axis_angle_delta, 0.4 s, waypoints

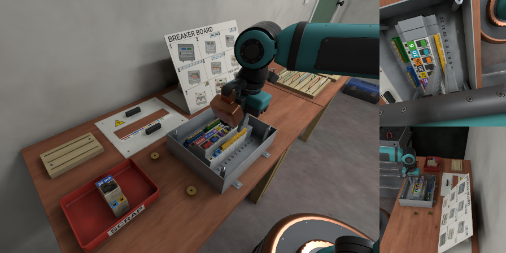R 532 -65 107, 0 0 -100, -94 35 0, 9. Base. Camera 488 373 460, 31 -69 -66, -90 -43 3

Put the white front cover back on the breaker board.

position: 1.1 0.2 0.2; rotation: -0.49 0.53 0.69 0.1; gripper: 3.6
base: 0.0 0.0 0.0
